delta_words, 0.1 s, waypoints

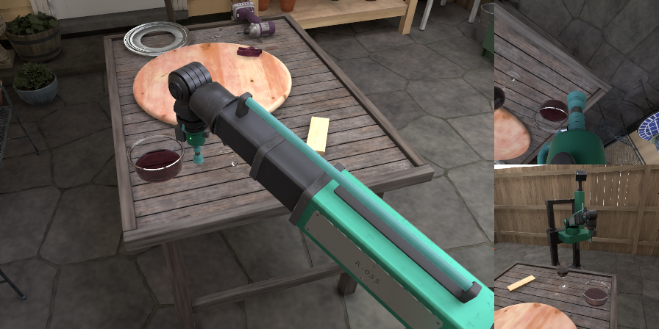R -111 615 704, 0 100 0, -39 0 -92, 40. Camera 869, 0 67 75, 100 1 0

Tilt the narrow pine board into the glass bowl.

R right 19 down 6 away 23 tipaway 0
